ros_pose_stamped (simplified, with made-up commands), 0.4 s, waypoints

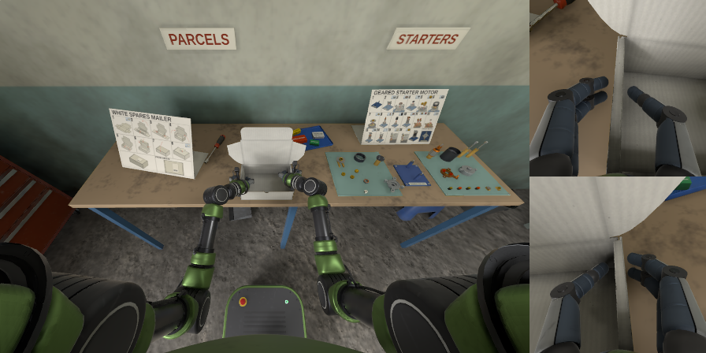R 668 -124 887, 81 0 -58, 0 -100 0, 26, tips 0 -22 146, 12 22 147, -12 21 146. L 624 111 891, 80 1 -60, 1 -100 0, 27, tips 0 23 145, 12 -21 146, -12 -22 146. Base. Head 0 53. Camera 105 1 1590, 61 0 -79, 0 -100 0
right_pose: {position: {x: 0.6682, y: -0.1240, z: 0.8866}, orientation: {x: 0.889, y: -0.002, z: 0.457, w: 0.000}}
right_gripper: {position: 0.0260}
right_thumb: {thumb_x: 0.0000, thumb_y: -0.0217, thumb_z: 0.1457}
right_index: {index_x: 0.0115, index_y: 0.0216, index_z: 0.1467}
right_middle: {middle_x: -0.0115, middle_y: 0.0213, middle_z: 0.1463}
left_pose: {position: {x: 0.6239, y: 0.1112, z: 0.8906}, orientation: {x: -0.896, y: -0.003, z: -0.445, w: 0.002}}
left_gripper: {position: 0.0270}
left_thumb: {thumb_x: 0.0000, thumb_y: 0.0226, thumb_z: 0.1452}
left_index: {index_x: 0.0115, index_y: -0.0212, index_z: 0.1461}
left_middle: {middle_x: -0.0115, middle_y: -0.0218, middle_z: 0.1461}
base: {forward: 0.0000, left: 0.0000, turn_left: 0.000}
head: {pan: 0.000, tilt: 0.919}

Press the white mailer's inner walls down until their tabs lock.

right_pose: {position: {x: 0.6669, y: -0.1229, z: 0.8868}, orientation: {x: 0.879, y: 0.002, z: 0.477, w: -0.002}}
right_gripper: {position: 0.0265}
right_thumb: {thumb_x: 0.0000, thumb_y: -0.0223, thumb_z: 0.1458}
right_index: {index_x: 0.0115, index_y: 0.0214, index_z: 0.1460}
right_middle: {middle_x: -0.0115, middle_y: 0.0219, middle_z: 0.1462}
left_pose: {position: {x: 0.6653, y: 0.1084, z: 0.8844}, orientation: {x: -0.879, y: -0.002, z: -0.476, w: 0.001}}
left_thumb: {thumb_x: 0.0000, thumb_y: 0.0223, thumb_z: 0.1449}
left_index: {index_x: 0.0115, index_y: -0.0213, index_z: 0.1460}
left_middle: {middle_x: -0.0115, middle_y: -0.0220, middle_z: 0.1460}
base: {forward: -0.0002, left: -0.0001, turn_left: 0.000}
